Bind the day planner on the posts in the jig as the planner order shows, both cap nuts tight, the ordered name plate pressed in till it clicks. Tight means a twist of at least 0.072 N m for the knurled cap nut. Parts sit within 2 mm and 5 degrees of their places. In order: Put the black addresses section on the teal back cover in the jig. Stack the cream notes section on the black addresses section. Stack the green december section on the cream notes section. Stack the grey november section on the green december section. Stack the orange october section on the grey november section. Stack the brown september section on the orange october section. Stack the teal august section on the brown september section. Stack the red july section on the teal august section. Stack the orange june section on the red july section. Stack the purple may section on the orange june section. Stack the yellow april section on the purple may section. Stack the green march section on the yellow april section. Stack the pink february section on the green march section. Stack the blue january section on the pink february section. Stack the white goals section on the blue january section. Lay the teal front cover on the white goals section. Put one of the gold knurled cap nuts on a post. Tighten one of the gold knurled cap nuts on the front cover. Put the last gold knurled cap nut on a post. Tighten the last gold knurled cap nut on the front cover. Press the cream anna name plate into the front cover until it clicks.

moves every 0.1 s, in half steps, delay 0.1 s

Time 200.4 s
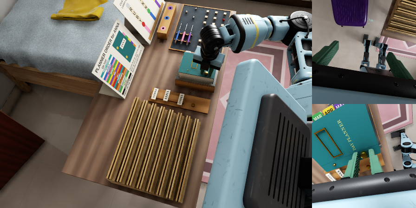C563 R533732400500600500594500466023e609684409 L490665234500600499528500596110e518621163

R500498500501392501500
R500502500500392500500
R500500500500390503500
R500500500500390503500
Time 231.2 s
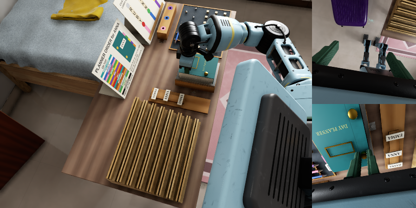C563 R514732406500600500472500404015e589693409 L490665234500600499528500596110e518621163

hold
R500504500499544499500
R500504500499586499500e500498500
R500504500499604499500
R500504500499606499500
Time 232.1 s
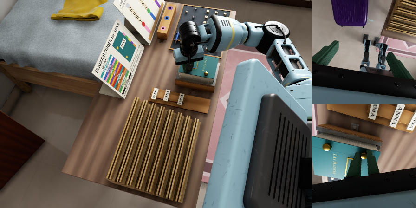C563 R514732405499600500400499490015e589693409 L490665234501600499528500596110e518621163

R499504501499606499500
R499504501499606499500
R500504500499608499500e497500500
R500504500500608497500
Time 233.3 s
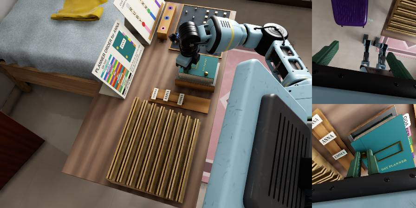C563 R514732406500600501562500578014e588695408 L490665234500600499528500596110e518621163

R500504500499606499500
R500502500497608497500
R500502500497608497500
R501502499500606497500
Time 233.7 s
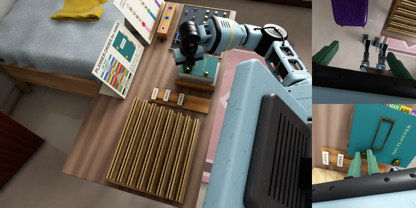C563 R514732406500600500599500511014e588696408 L490665234500600499528500596110e518621163

R501502499500606497500
R501502499500606497500e500500500
R501502499499604499500
R500502500499598499500
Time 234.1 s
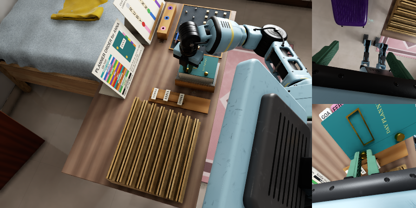C563 R514733406500600500578500438014e588697408 L490665234501600499528500596110e518621163

R500502500499562499500
R500502500499522499500
hold
hold
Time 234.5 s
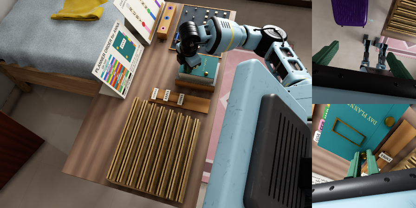C563 R514733406500600500550500414014e588697408 L490665234500600499528500596110e518621163

R500502500499500499510
R500502500499500499509
hold
hold
R500500500501476501500
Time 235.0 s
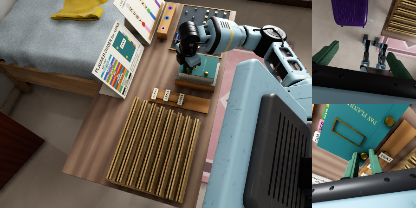C563 R514733406501600500550499413023e588697408 L490665234501600499528500596110e518621163

R500500500500434503500
R500500500499402501500
R500500500501392501500
R500500500501392501500
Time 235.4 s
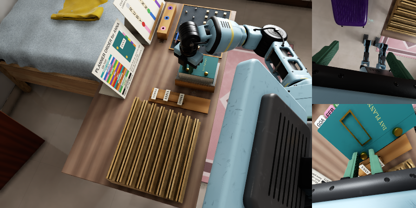C563 R514733406500600499581499441023e588697408 L490665234500600499528500596110e518621163

R500498500501392501500
R500498500500390503500
R500500500500390503500
R500500500501392501500
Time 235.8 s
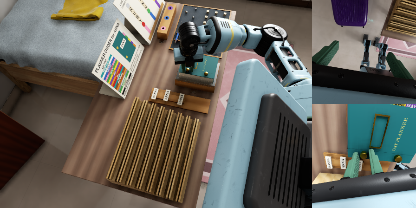C563 R514733406500600500598500518023e588696408 L490665234501600499528500596110e518621163

R500500500501392501500
R500500500501390501500
R500500500500390500500
R500500500500392500500
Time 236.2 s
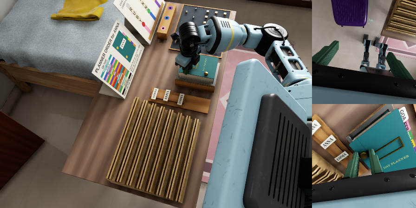C563 R514733406500600500555500583023e588695408 L490665234501600499528500596110e518621163

R500500500500392503500e506488503
R501500501500392503500
R500498500500392503500
R499500499501390501500
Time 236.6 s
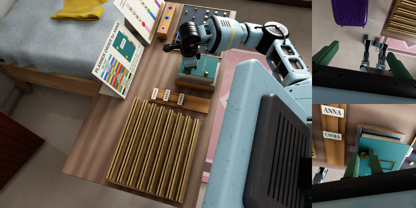C563 R514733406500600500478500598023e589694409 L490665234501600499528500596110e518621163

R499500501501390501500
R499500501500392500500
R500500500500392500500
R501500499500392503500
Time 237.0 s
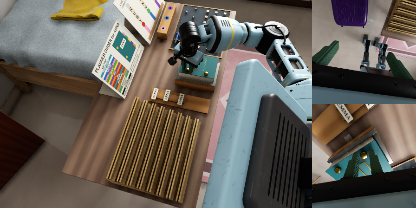C563 R514733406500600500415500552023e589693409 L490665234501600499528500596110e518621163

R500500500500392503500
R500500500500390500500
R500500500500390500500
R500500500501392501500
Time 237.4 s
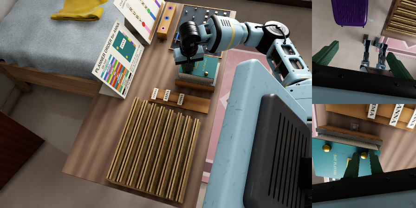C563 R514733406500600500403500474023e589693409 L490665234500600499528500596110e518621163

R500500500501392501500
R500498500501416501500
R500498500500458500500
R500500500
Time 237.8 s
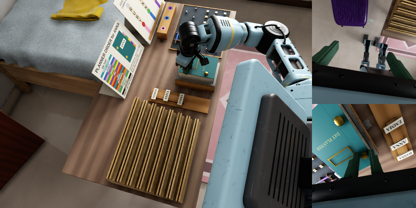C563 R514733406500600500446500416023e589693409 L490665234501600499528500596110e518621163

hold
hold
R500500500500500500489
hold
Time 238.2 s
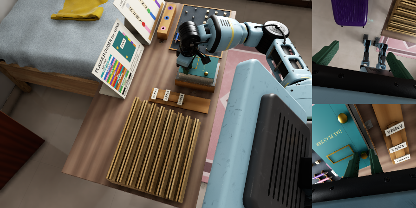C563 R514733406500600500450500413023e589693409 L490665234501600499528500596110e518621163

hold
hold
R500500500500524500500
R500500500500568500500e504492502
R500500500499598499500
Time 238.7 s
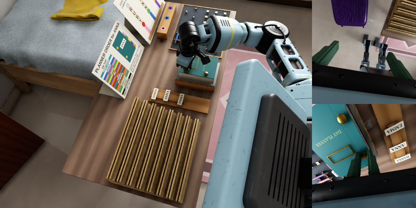C563 R514733406500600500445500417016e589693409 L490665234501600499528500596110e518621163

R500500500499608499500
R501500501499608499500
R501500501501608499500
R501500501500610497500
